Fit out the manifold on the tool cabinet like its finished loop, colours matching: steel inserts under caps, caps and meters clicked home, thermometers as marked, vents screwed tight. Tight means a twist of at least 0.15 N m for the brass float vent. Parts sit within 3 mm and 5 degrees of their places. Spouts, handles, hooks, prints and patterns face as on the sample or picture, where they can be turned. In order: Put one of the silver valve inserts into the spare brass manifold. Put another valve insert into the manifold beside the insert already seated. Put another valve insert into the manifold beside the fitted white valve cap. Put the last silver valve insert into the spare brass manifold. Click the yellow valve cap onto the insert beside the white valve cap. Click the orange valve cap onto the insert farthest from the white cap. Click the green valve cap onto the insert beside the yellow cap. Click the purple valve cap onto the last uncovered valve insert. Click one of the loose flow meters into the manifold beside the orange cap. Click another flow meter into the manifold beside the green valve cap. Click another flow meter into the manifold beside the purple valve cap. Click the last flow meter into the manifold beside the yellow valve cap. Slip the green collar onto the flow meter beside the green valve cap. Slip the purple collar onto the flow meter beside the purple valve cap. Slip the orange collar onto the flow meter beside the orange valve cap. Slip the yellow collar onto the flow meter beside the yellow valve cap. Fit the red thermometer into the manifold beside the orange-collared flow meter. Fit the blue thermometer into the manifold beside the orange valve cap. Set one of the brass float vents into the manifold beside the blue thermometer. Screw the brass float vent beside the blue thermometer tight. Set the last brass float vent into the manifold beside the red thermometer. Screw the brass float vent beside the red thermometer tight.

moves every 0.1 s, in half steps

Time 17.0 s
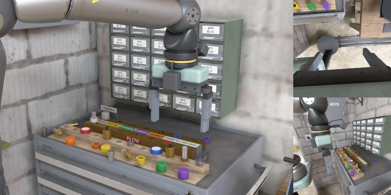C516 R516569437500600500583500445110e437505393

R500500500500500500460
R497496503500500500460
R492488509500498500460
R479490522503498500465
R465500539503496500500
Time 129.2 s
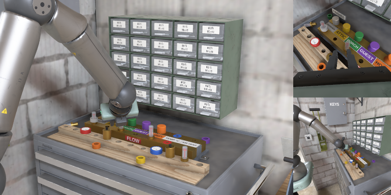C516 R474604538487565575597492523023e439505445

R452496473488482477500
R444502482486478476500
R442506488486476476500
R443508494486476476500
R444508498485476477500
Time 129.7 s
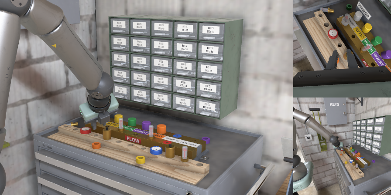C516 R459605534489576564586475545023e429501440

R446508502485476477500
R451508506485474477500
R453508510485474477500
R456508515485474480500
R461508519484472482500
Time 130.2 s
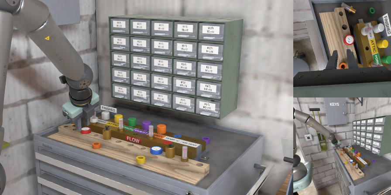C516 R446607536491585551568468566023e423500441

R464508525484470482513
R464510527484470482500
R467510530484472484500
R472508534484472484500
R475508539484470484500
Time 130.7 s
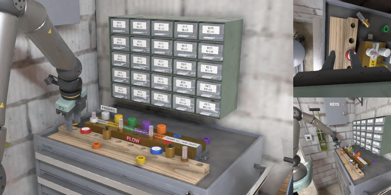C516 R437609545494594534539471587036e422503451

R476508545483468486500
R479510550483468489500
R484510554483470489500
R487508557485470490500
R489508561484468492500
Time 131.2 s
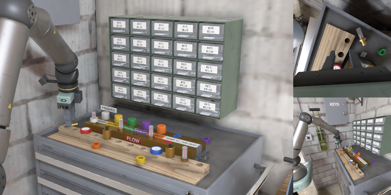C516 R432612559497599517508483598036e422511468

R492508563484468492500
R493510565485470493500
R494510560485472496500
R495512553487476497500
R495514540490480497500
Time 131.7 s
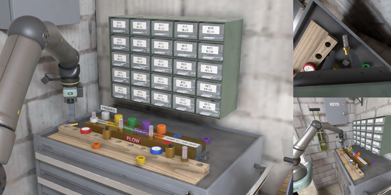C516 R430615575499600502481498598036e424526487

R497512526494486498500
R498508514
R501504506500498500500
R500502500500500500500
hold
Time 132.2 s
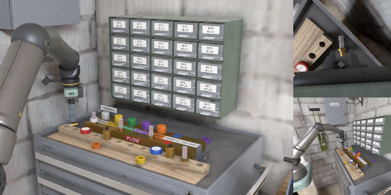C516 R430616578500600500476500597036e424531492

hold
R502510501
R503520500
R501526498
R501522498
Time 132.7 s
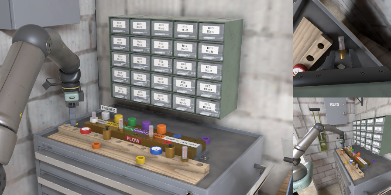C516 R430620578500600500477500597036e424532492

R500518500
R500512500
R500506500
hold
R500500500500500500497
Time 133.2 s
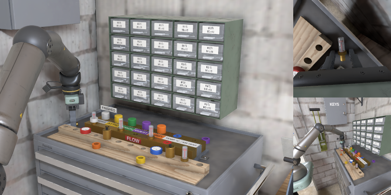C516 R430623578500600500477500597035e424533493

hold
R500500500500500500497
hold
R500500500500500500497
hold
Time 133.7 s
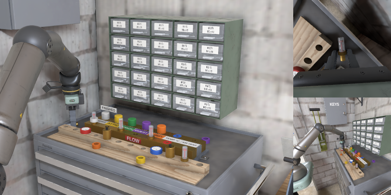C516 R430623578500600500477500597027e424533493

R500500500500500500497
hold
R500500500500500500497
hold
R500500500500500500497
hold
R500500500500500500497
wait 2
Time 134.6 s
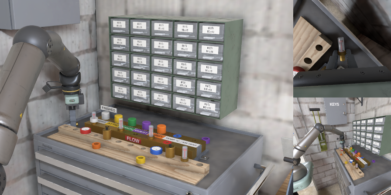C516 R430623578500600500477500597022e424533493

R500486500
R504470495500502500500
R514456480500508500500e495472478
R525452461500514500500
R537458443500522500500
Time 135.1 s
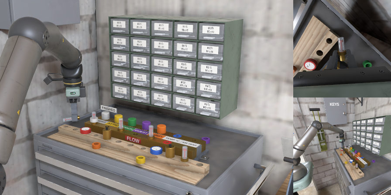C516 R433614573500600500482500598022e424527488

R549468429499528502500
R554476420499532502500
R557480412500536500500
R559482411500536500500
R560482412500534500500
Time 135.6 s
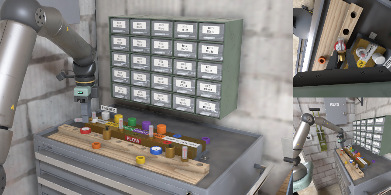C516 R450607549499600500517500599022e427513471

R560482412499534502500
R559482411499536502500
R557486412500536500500
R556494417500534500500
R550514424499530502500
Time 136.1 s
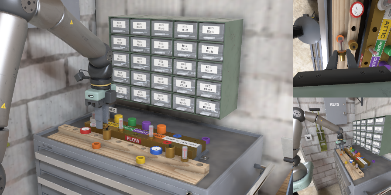C516 R465604525499600501548500588022e427505455

R541536438499524502500
R529552459500516500500
R516558477498508499500
R506548489498504499500
R503532497
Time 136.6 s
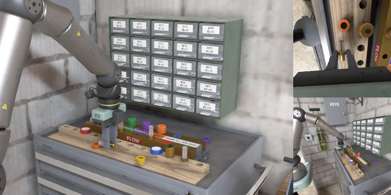C516 R471617517499600501557500582022e430506455

R501516498
hold
hold
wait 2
R499504502
R499508502
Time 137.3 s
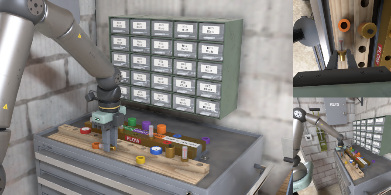C516 R471619517499600501557500582022e431506456

R500512500
R500510500e498504509
R500506500e495502506
hold
R498500499502500501500
